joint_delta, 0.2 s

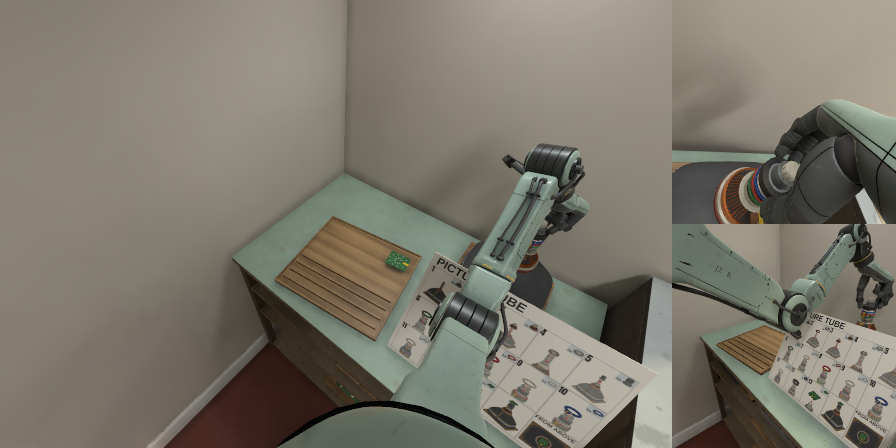R joints 12 49 79 -21 -96 28, 788 -207 264, 0 0 -100, 66 -75 0, 52, tips 20 20 149, 31 91 150, 8 91 150, -13 51 67. Torso joints 599. Base. Camera 103 35 819, 62 30 -72, 43 -90 0

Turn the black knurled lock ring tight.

R544486530650532308499t500501500i500501500m500500500r500498509 B500500500
